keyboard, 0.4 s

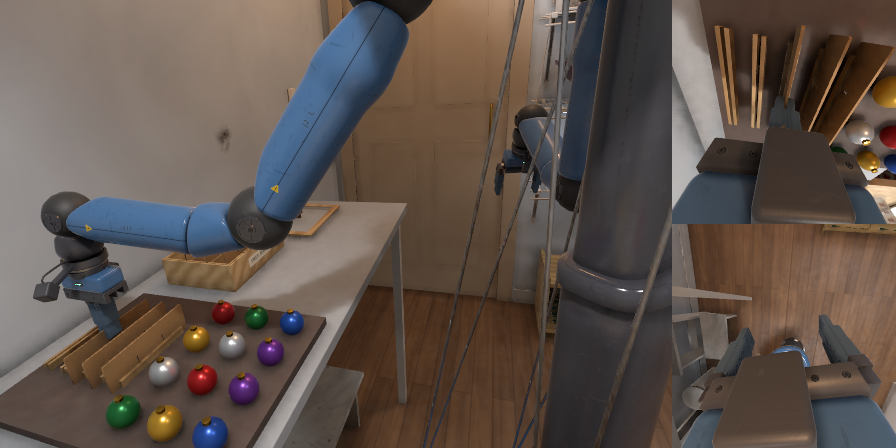R 493 397 1143, 3 94 34, 100 0 -9, 94. L -452 413 615, 0 100 0, 94 0 -34, 2. Base. Camera 477, -4 37 93, 100 9 0

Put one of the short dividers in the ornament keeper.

L> r52 x2
